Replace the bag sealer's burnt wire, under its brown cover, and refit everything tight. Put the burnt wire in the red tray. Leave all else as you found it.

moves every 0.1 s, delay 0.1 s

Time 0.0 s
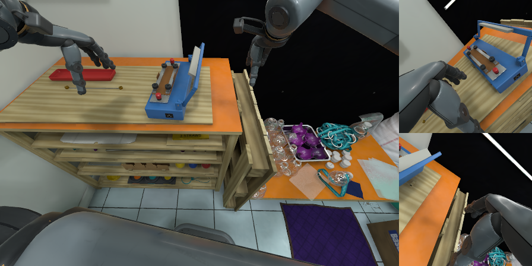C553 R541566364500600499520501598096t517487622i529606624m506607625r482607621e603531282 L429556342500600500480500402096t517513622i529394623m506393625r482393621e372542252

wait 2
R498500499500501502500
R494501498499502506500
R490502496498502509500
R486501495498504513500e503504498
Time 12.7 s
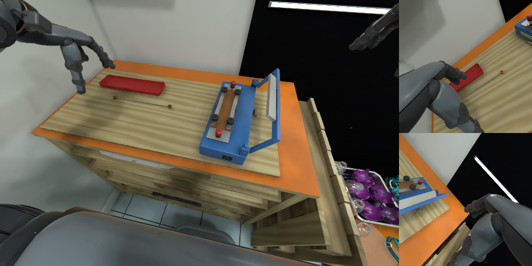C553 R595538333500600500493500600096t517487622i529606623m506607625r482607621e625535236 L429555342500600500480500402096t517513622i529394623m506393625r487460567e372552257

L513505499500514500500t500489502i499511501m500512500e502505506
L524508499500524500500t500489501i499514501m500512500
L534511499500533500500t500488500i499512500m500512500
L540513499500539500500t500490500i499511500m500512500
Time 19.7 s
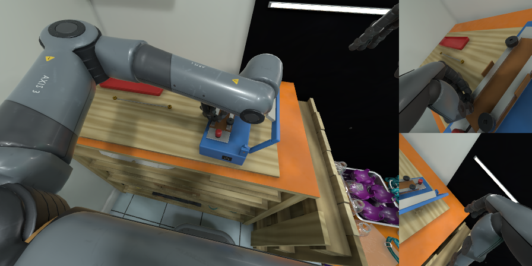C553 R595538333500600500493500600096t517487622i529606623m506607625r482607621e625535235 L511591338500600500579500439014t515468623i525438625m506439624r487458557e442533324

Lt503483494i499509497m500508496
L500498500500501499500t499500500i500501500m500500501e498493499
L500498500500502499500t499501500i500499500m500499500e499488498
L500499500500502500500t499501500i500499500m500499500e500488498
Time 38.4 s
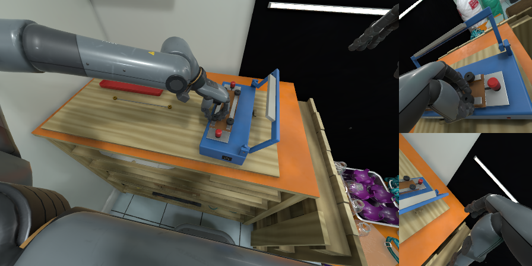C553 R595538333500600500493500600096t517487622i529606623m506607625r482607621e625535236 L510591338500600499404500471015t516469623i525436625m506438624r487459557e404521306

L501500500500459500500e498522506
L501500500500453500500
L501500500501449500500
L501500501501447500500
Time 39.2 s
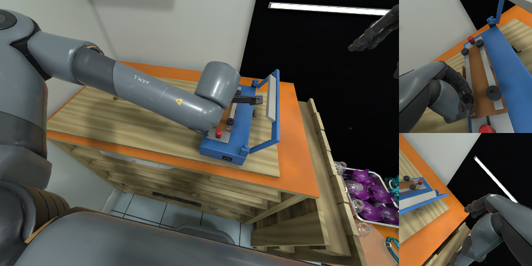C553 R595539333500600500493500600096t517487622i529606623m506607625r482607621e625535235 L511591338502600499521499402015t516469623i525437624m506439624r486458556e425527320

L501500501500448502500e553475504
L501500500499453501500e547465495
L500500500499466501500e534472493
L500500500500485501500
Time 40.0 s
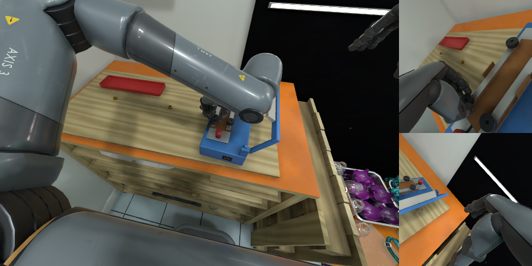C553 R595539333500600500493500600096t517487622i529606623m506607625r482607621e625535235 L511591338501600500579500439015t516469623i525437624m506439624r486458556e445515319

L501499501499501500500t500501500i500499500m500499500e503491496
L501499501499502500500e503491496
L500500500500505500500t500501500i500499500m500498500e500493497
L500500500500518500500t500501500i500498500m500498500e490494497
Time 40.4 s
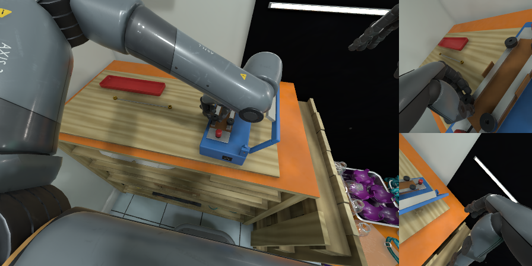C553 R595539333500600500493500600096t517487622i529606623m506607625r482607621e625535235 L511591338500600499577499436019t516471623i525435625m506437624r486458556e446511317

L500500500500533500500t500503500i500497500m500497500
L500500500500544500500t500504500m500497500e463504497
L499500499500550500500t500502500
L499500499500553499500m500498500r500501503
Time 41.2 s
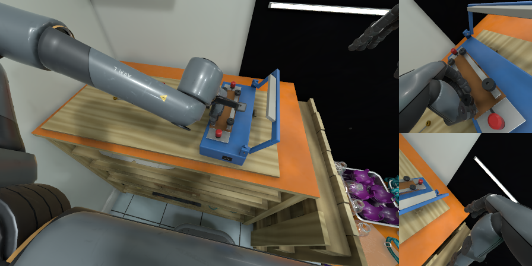C553 R595539333500600500493500600096t517487622i529606623m506607625r482607621e625535235 L511591337499600500455499411026t517475623i525432625m506432625r487460562e415514311

L499500500499546499500r500500503
L499500501499541499500r500500502
L499500502500536499500
L500499502500533499500
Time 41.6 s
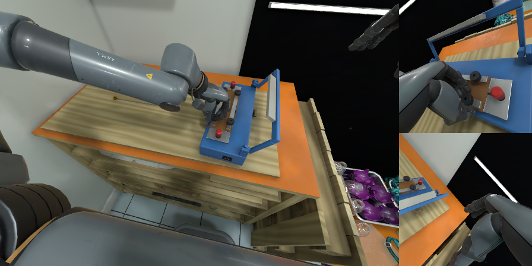C553 R595539333500600500493500600096t517487622i529606623m506607625r482607621e625535235 L510591338500600500407500464027t517475623i525432625m506431625r487460566e406514305

L500499501500533500500e502514509
L500500500500536501500e501533516
L499501500500539500500e504542519
L499501500499543500500
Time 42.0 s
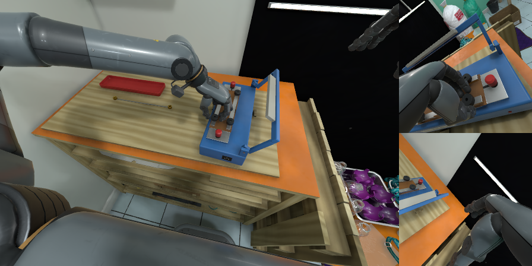C553 R595539333500600500493500600096t517487622i529606623m506607625r482607621e625535235 L510590338500600500400500509027t517475623i525432625m506431625r487460567e406521308

L499500500500550500500
L501500500500554500500
L501500500500555501500e544517522
L500500500500552501500
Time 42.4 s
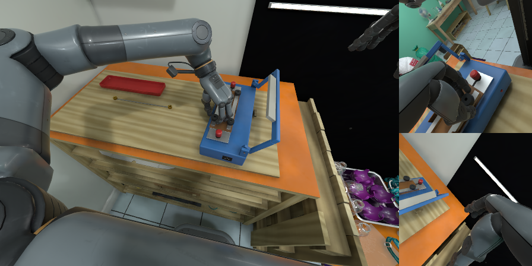C553 R595539333500600500493500600096t517487622i529606623m506607625r482607621e625535235 L510590338501600500442501582027t517475623i525432625m506431625r487460567e421536320

L500500500500547501500e543505513
L499501500500534501500
L499500500501516501500
hold
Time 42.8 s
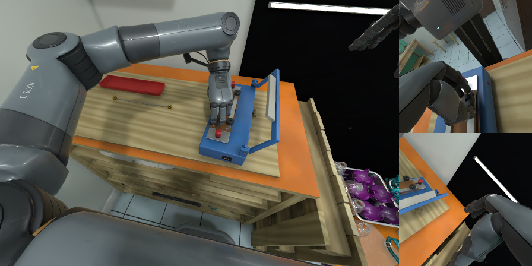C553 R595539333500600500493500600096t517487622i529606623m506607625r482607621e625535235 L510590338501600499487501599027t517475623i525432625m506431625r487460567e432537323

hold
hold
hold
Lt500498500i500503500m500503500
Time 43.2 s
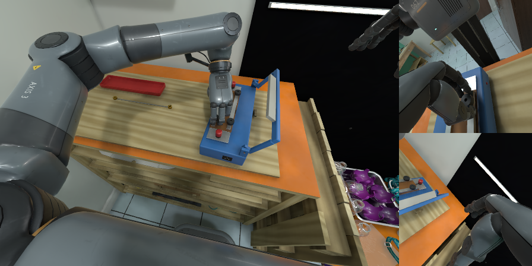C553 R595538333500600500493500600096t517487622i529606623m506607625r482607621e625535235 L510590338501600500489500599027t517475623i525432625m506431625r487460567e434537323

Lt500495500i499505500m500505500
L500500500i499506500m500505500
Lt500496500i499506500m500505500
Lt500501500i500501500m500505500
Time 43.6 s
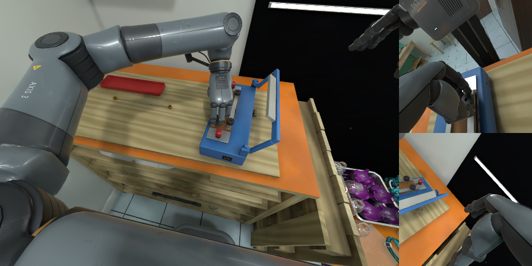C553 R595538333500600500493500600096t517487622i529606623m506607625r482607621e625535235 L510590338501600500488500599019t517472624i525436625m506437625r487460567e434537324

Lt500499500i500503499m500501500
Lt501492498i500506498m500503498r500500499
Lt501485496i499509497m500505497r500500497
L500500501500497500500t501485496
L500500500500482500500m500506498r500500497
L500500500500466500500t502486496i499509497r500500497e472494493
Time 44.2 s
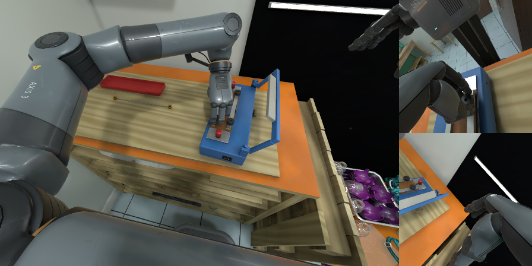C553 R595539333500600500493500600096t517487622i529606623m506607625r482607621e625535235 L510590338500600500483500599016t516470623i525437625m506438624r487460564e431537323

L500499500500454500500t502484495i499510497m500507497r500500497
L500499500500448500500t502483495i499511497r500500497
L500500500500446500500t503481494i499512496m500508496r500500497e457483478
L500500500500446499500
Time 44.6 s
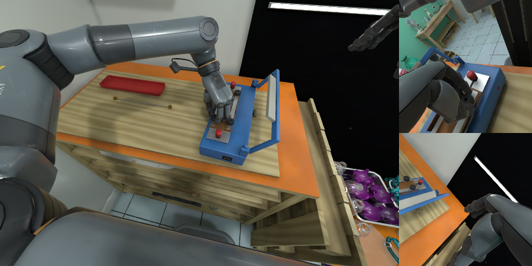C553 R595539333500600500493500600096t517487622i529606623m506607625r482607621e625535235 L510591338499600500423500564016t516470623i525437625m506438624r487460560e414532316

L500500500501452499500m500508497r500499498e472475477
L500500501501457500500
L500500501500460500500e488477484
L500500501500462499500r500499499
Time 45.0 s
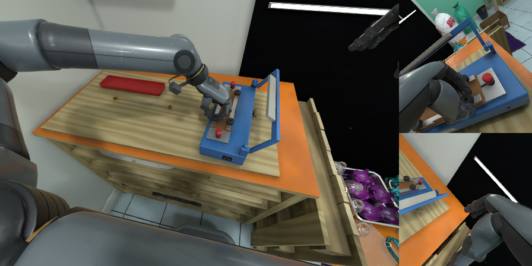C553 R595539333500600500493500600096t517487622i529606623m506607625r482607621e625535236 L510591338499600500400499498015t517470623i525437625m506439624r487459558e405522308

L500500500500463499500
L500500499500462500500e495515501
L501500500500457500500e498527509
L501500500500451500500
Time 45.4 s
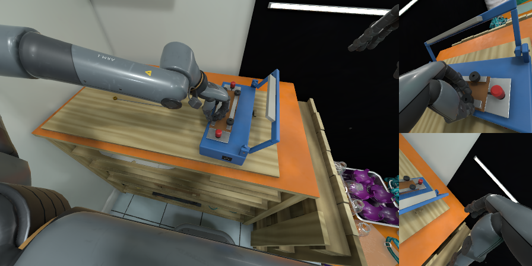C553 R595539333500600500493500600096t517487622i529606623m506607625r482607621e625535235 L511590337499600499417499444015t517470623i525438625m506438624r487458557e403526308

L501500500500448500500
L501500501500446500500
L501500501500446501500
L501500501500445501500e553493521
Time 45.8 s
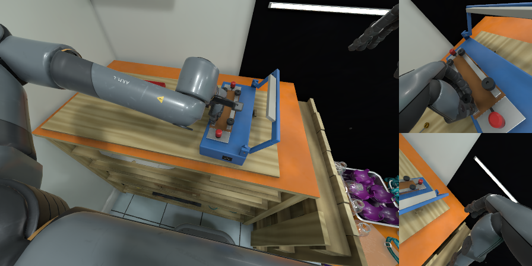C553 R595539333500600500493500600096t517487622i529606623m506607625r482607621e625535235 L511591338501600498471499404015t517470623i525438625m506438624r487458557e412528314

L500500501500445501500e554488515
L501500500500447502500e553481508
L501500500500451502500e550471500
L500499500500459501500e542464492
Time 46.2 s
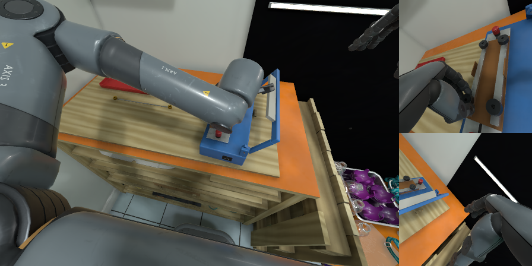C553 R595538333500600500493500600096t517487622i529606623m506607625r482607621e625535235 L511591338501600499558499418015t517470623i525438625m506439624r487458557e439520320

L500497500500476501500e525474492
L500496500e511486494
hold
L500499500t502484495i499509497m500506497r500499499
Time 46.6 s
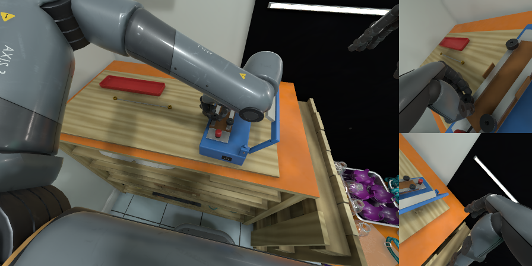C553 R595539333500600500493500600096t517487622i529606623m506607625r482607621e625535236 L511590338500600500579500439015t517470623i525438625m506439624r487458557e445513318

Lt502487496i499508498m500505498
hold
L500498500
L500489501500504500500
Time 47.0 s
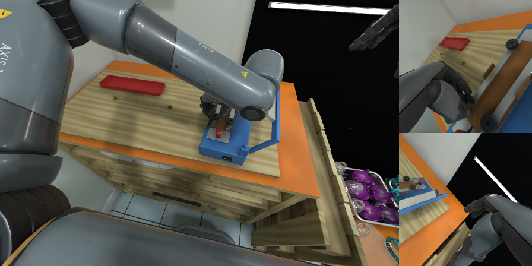C553 R595538333500600500493500600096t517487622i529606623m506607625r482607621e625535235 L511589338500600500579500439016t517470623i525437625m506438624r486457556e446512318

L499480504500510500500
L495479514499521500500
L493484525500532500500
L490494533500539500500t501486496i499509497e458502493
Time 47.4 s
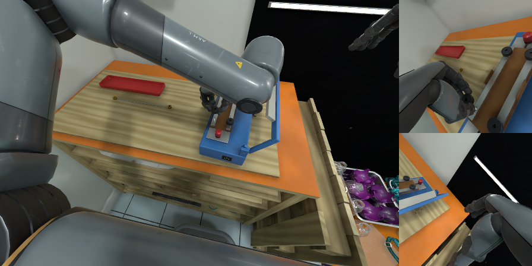C553 R595538333500600500493500600096t517487622i529606623m506607625r482607621e625535236 L510582343500600499563499422016t517470623i525437625m506438624r486457556e435510316

L489504536500542500500t501484495i499510496m500507497e455509493
L489512537500544499500t501482494i499511496e455515492
L489516537500544499500t502481494i499511497m500508497e458517491
L489518537501545499500i499511497e465519491
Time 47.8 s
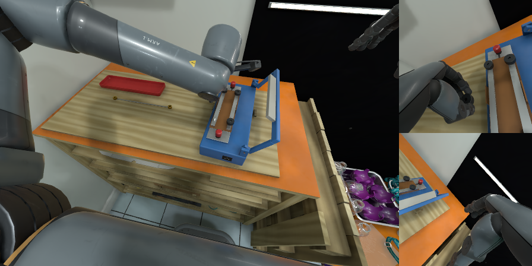C553 R595539333500600500493500600096t517487622i529606623m506607625r482607621e625535235 L506584358500600499503499400015t516470623i525438625m506438624r486457556e418515312

L490520536501544499500e475518494
L490522532500540499500e487514498
L491522529500537499500e497507501
L492521527500534499500
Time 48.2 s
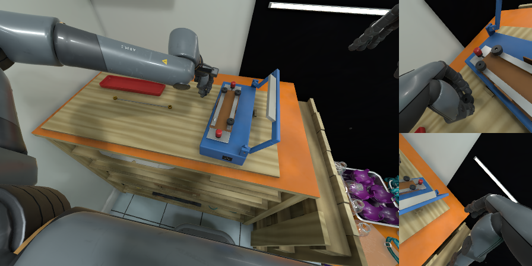C553 R595538333500600500493500600096t517487622i529606623m506607625r482607621e625535235 L502592371499600499449499414015t516469623i525437625m506438624r486457556e411520311

L494520524500530499500
L495520522501528500500e507525512
L495521519501526500500e506536513
L495524515500525500500e508540512
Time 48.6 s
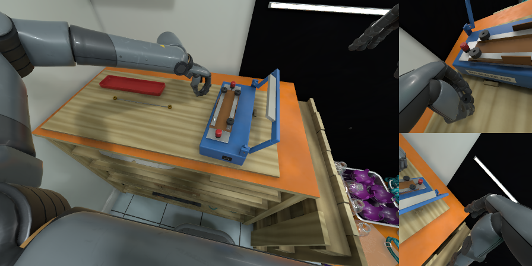C553 R595539333500600500493500600096t517487622i529606623m506607625r482607621e625535235 L499602384500600500413500451015t516469623i525437625m506438624r486457556e414531316

L497523509500518499500e508529508
L499519503501508499500
L500511500501502500500
Lt502485495m500507497
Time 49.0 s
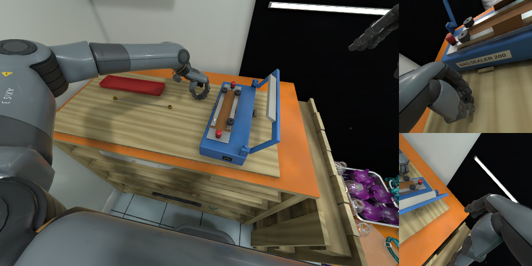C553 R595539333500600500493500600096t517487622i529606623m506607625r482607621e625535235 L498611387501600500405501470015t516469623i525437625m506438624r486457556e417539318

Lt502488497i499509498m500505498
hold
Li499508497
Lt500494498i500504498m500502499
